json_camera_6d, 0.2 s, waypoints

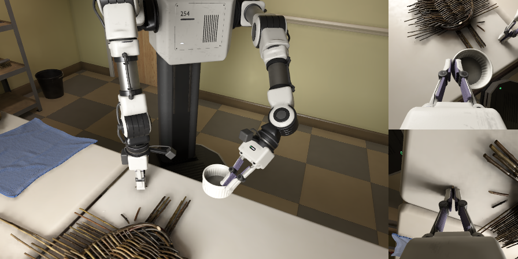R -163 166 840, -5 83 55, 10 56 -82, 4. L 90 142 712, -65 76 2, -55 -48 68, 7. Camera 628, 4 -83 -56
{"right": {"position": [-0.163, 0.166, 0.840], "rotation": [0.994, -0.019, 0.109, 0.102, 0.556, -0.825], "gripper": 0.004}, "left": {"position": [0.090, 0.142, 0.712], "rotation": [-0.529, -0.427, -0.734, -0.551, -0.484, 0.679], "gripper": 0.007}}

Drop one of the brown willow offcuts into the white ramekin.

{"right": {"position": [-0.121, 0.116, 0.794], "rotation": [0.999, 0.040, -0.012, -0.033, 0.561, -0.827], "gripper": 0.000}, "left": {"position": [0.090, 0.141, 0.711], "rotation": [-0.528, -0.426, -0.735, -0.552, -0.486, 0.677], "gripper": 0.000}}
